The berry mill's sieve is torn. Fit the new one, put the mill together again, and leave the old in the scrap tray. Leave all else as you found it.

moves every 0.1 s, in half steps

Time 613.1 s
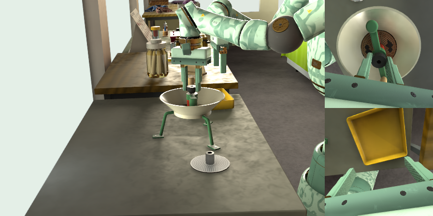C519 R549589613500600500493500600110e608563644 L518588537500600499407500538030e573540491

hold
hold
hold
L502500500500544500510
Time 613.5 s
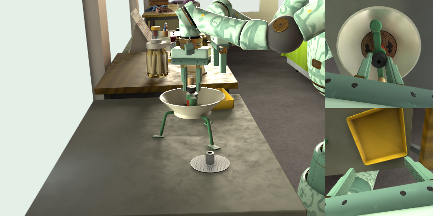C519 R549589613500600500493500600110e608563644 L518588537500600499407500537030e573539491

L502500500500590500509
L502500500500608500500
L502498500500608500500
L500498500500610500500
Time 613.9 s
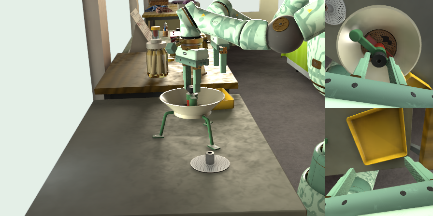C519 R549589613500600500493500600110e608563644 L519588538500600500460500592039e573539490

L500498498500610500500
L500500498498608500500
L502500500498608500500
L502498502500610500500
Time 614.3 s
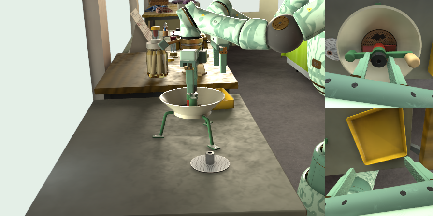C519 R549589613500600500493500600110e608563644 L519588538500600500538500593039e572539490

L500498500500610498500
L500500498498610500500
L500500500498610500500
L500498500500608500500
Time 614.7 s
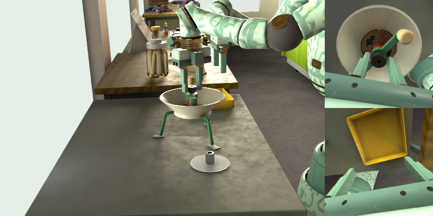C519 R549589613500600500493500600110e608563644 L518588538500600499593500537039e572538490

L502498500500608500500
L502498500500610500500
L500500500500610500500
L500500500498608500500
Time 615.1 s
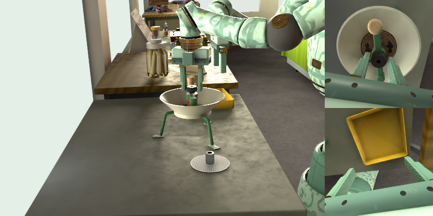C519 R549589613500600500493500600110e608563644 L518588538500600500591500459039e572538489

L500500498498608500500
L502498500500610500500
L502498500500610500500
L500500500500608500500
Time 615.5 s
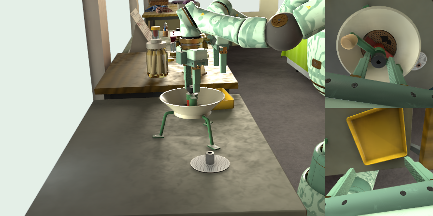C519 R549589613500600500493500600110e608563644 L519588538500600500534500406039e571537489

L500500500500608500500
L500498498500610500500
L500498498500610500500
L500500500498608500500
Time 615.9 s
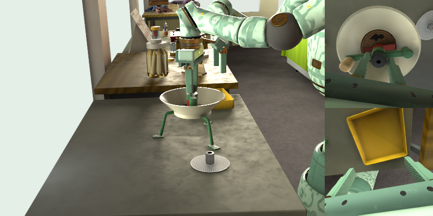C519 R549589613500600500493500600110e608563644 L518588537500600500465500406039e571537488

L502500500498608500500
L502498500500610500500
L500498500500594500461
L500500500500520500500
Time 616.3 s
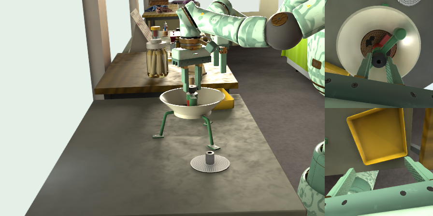C519 R549589613500600500493500600110e608563644 L518588538500600500409499459030e571537488

L502498500500438500500
L502498500500398500500
L502498500500390500500
L502498500502388500500
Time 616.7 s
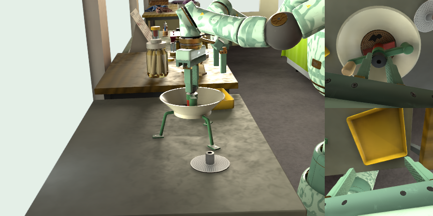C519 R549589613500600500493500600110e608563644 L518588538500600499458500409030e571537489

L502498500502388500500
L500498500500388500500
L500498500500390500500
L500498500502390502500
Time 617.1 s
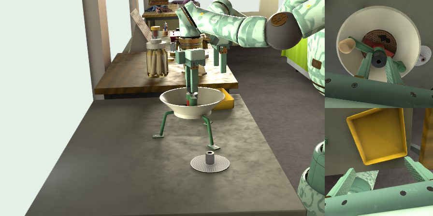C519 R549589613500600500493500600110e608563644 L518588538500600500538499407030e571537489

L500496500500388502500
L500496500500388500500
L502496500502388502500
L502496500500388502500
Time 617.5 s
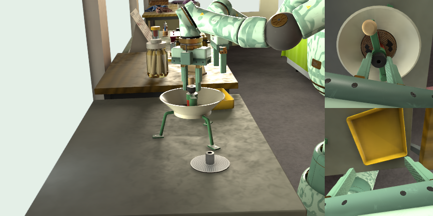C519 R549589613500600500493500600110e608563644 L518588538500600500594500465030e571537489

L502496500500390502500
L502496498502390502500
L502496498500390502500
L502496498500390502500
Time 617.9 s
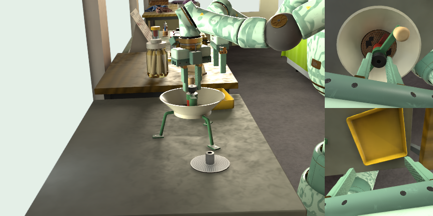C519 R549589613500600500493500600110e608563644 L518588538500600500590500543030e571538489

L502496498500388502500
L502496500500388502500
L502494500500390502500
L502494498500390502500
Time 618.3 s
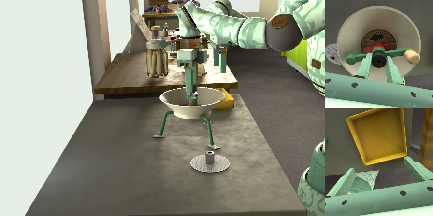C519 R549589613500600500493500600110e608563644 L518588538500600500530500595030e572538490

L502494498500390502500
L502494500500388502500
L502494500500388502500
L502494500500390500500
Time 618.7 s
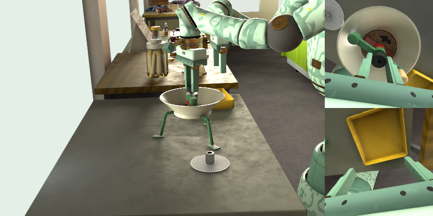C519 R549589613500600500493500600110e608563644 L518587538500600500451500587030e572539490

L502494500500390500500
L502494500500388502500
L502494500500396500500
L502494500500434500500
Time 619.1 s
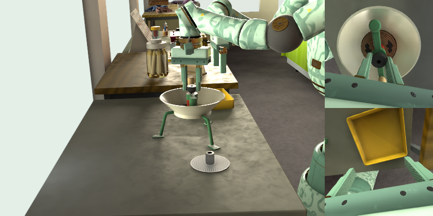C519 R549589613500600500493500600110e608563644 L518587538500600500405500530030e572539490

hold
L502494500500496500500
hold
hold
L502498500
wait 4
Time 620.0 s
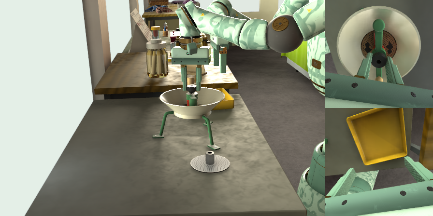C519 R549589613500600500493500600110e608563644 L518587537500600500403500525030e572539490

hold
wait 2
L502498500500508500510
L502496500500546500509
L502494498500586500500
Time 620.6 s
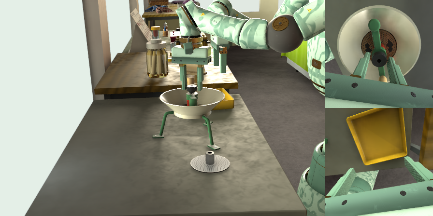C519 R549589613500600500493500600110e608563644 L519587538500600500411500546039e572539490

L500496498500606500500
L500500500498612500500
L500500500498612500500
L500500500500612500500
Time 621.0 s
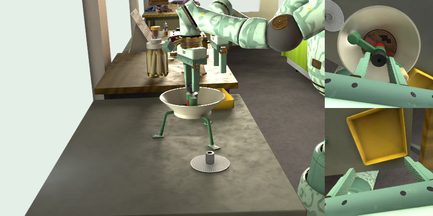C519 R549589613500600500493500600110e608563644 L518587538500600499473501596039e572538490

L500500498500612500500
L502500498500612500500
L502498500500612500500
L500498502498612500500
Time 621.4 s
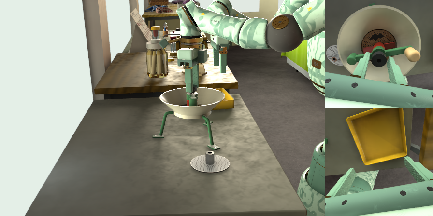C519 R549589613500600500493500600110e608563644 L519587537500600500552500585039e572538489

L500500500498612500500
L500500500500612500500
L500500500500612498500
L500500500498612500500
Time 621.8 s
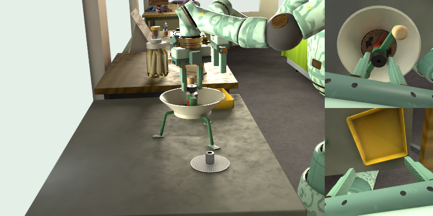C519 R549589613500600500493500600110e608563644 L518587538500600500595500530039e571538489

L502500500498612500500
L502500498500612500500
L500500498500612500500
L500500500500598500461
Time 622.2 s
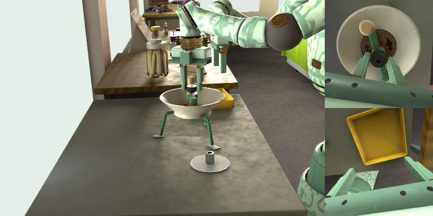C519 R549589613500600500493500600110e608563644 L518588537500600500582500442034e571537489

L500498500500524500500
L502498500500444500500
L502498500500404500500
L502498500500396500500
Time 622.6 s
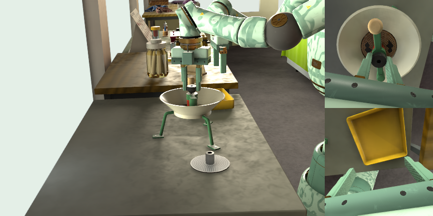C519 R549589613500600500493500600110e608563644 L518587538500600499595500467030e571537489

L502496500502396502500
L502496500502396502500
L502496500500396500500
L502496500500396502500
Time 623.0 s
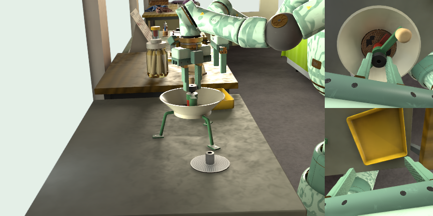C519 R549589613500600500493500600110e608563644 L518587538500600499586500551030e571538489

L500498500500396500500
L500498500502396500500
L500498500502396500500
L502498498500396500500
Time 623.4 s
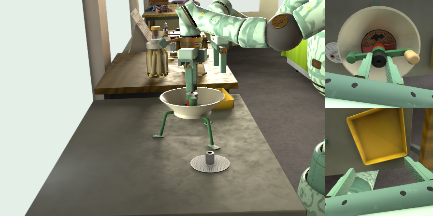C519 R549589613500600500493500600110e608563644 L518587538500600500528500596030e572538490

L502498498500396500500
L500498500500396502500
L500498500500396502500
L502498500502396500500
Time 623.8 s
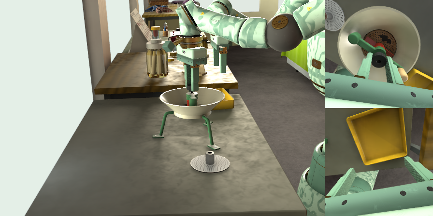C519 R549589613500600500493500600110e608563644 L518587538500600499453501588030e572538490

L502498498502396500500
L500498498500404500500
L500498500500438500500
hold
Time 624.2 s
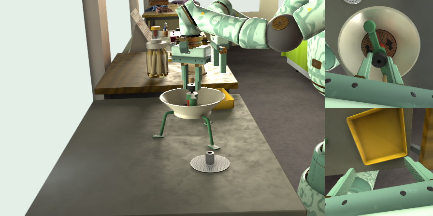C519 R549589613500600500493500600110e608563644 L518586538500600500413500550030e572539490

hold
hold
L501476496500506500500
L503454488500514500500
